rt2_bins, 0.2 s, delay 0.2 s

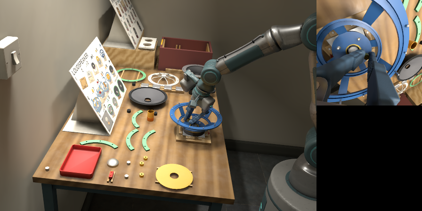R 542 -16 57, 30 -10 -95, 91 -25 31, 13. Base. Camera 185 1121 762, 35 -80 -49, -90 -44 8

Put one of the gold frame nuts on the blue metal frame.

0 128 128 128 129 128 116 230 128 128 128
